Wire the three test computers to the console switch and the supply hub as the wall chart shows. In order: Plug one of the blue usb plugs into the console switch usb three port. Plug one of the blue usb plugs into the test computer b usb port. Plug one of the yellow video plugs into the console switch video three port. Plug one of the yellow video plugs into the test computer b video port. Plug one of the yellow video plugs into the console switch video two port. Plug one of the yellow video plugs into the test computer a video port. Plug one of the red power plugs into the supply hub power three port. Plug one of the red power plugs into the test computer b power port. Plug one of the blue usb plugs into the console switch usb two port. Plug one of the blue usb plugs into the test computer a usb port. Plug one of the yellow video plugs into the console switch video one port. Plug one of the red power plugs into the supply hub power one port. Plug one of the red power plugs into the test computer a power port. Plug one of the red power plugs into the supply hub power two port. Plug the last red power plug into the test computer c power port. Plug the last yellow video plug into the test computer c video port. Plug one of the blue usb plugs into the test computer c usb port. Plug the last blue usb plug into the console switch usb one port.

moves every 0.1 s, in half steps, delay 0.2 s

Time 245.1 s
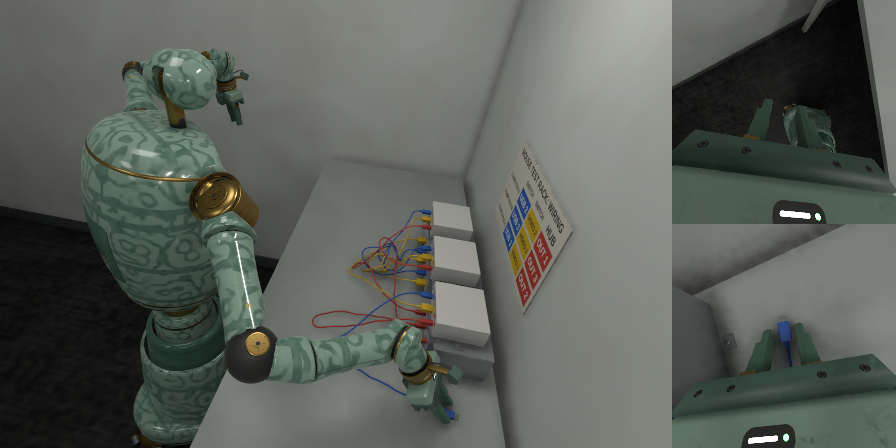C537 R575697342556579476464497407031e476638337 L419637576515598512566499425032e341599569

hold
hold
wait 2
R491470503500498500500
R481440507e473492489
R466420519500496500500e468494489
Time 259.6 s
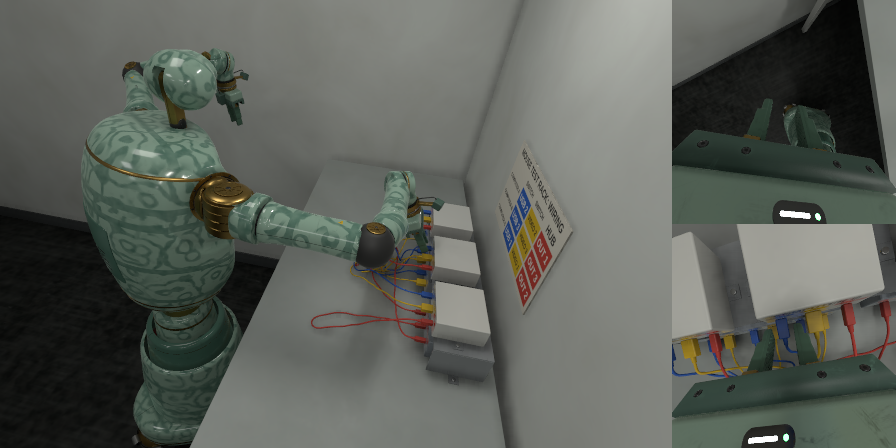C537 R580672450549586488480498402028e528619389 L419637576515598512566499425032e341599569

R484474504
R467450512e500474500
R451438533e504466516
R442440552500500503522
R439454572
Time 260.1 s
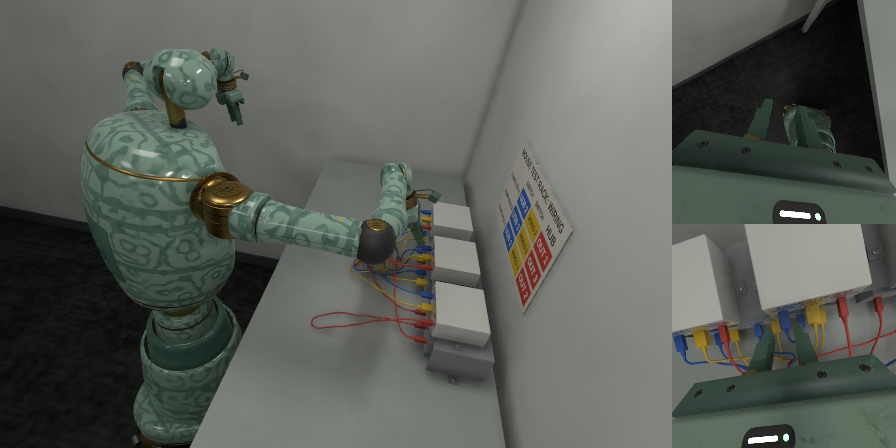C537 R574663454550586489480499402028e528615390 L419637576515598512566499425032e341599569

R441466583498500504500
R441474589498500504500
R442478593501500504500
R442480593501500504500
R444482592500500506500
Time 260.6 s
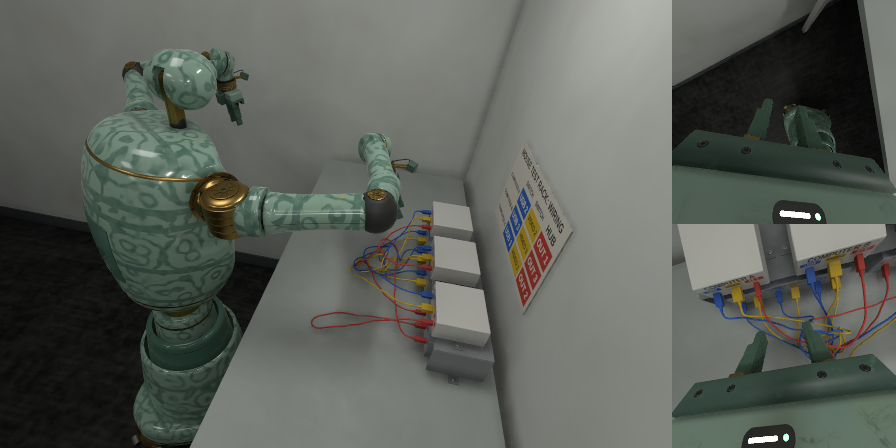C537 R559654476547587489480498402050e530608409 L419637577515598512566499425032e341599569

R445480590501498504500
R444482592501498504500
R444480592503500503500
R447482589503500503500
R456484575
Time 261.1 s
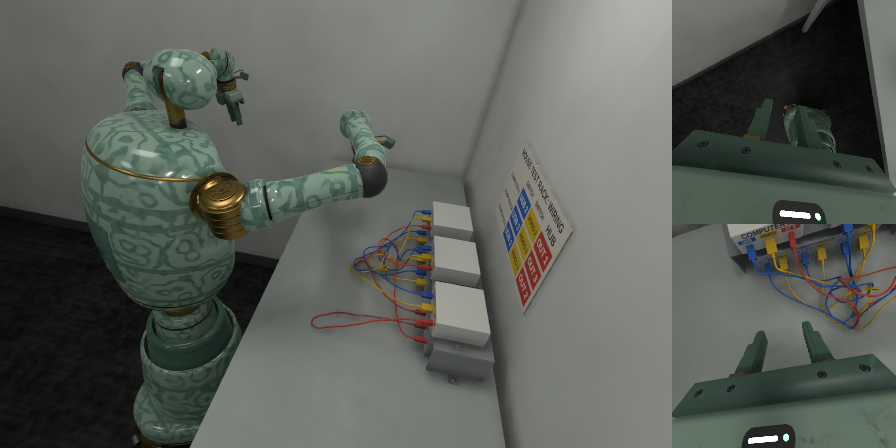C537 R546650498544589489480498402050e526603429 L419637576515598512566499425032e341599569

R466484554
R482490528
R494496508
hold
hold
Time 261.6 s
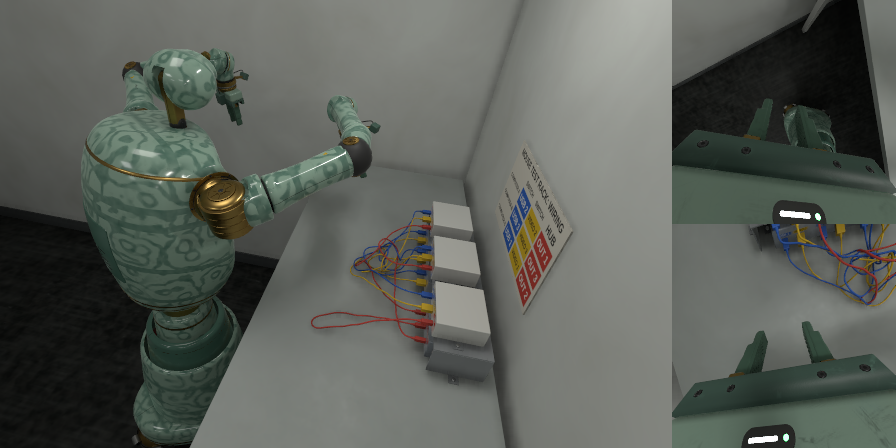C537 R538647513544589490480499402050e518599446 L419637577515598512566499425032e341599569

hold
hold
hold
hold
hold
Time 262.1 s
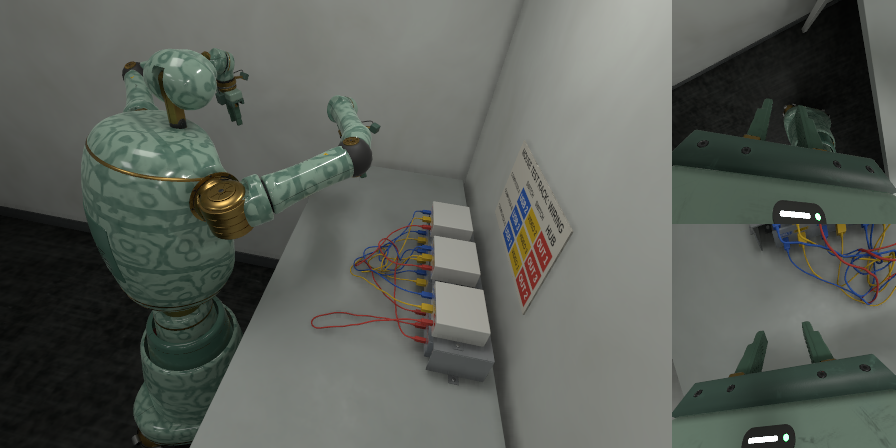C537 R538647513544589490480499402050e519599446 L419637577515598512566499425032e341599569

R499500499
hold
hold
hold
hold
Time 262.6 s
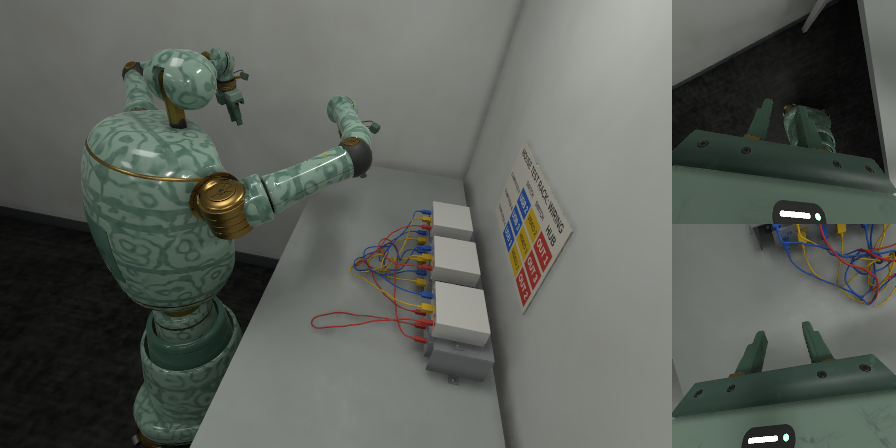C537 R538647513544589490481499402050e519599445 L419637577515598512566499425032e341599569

done
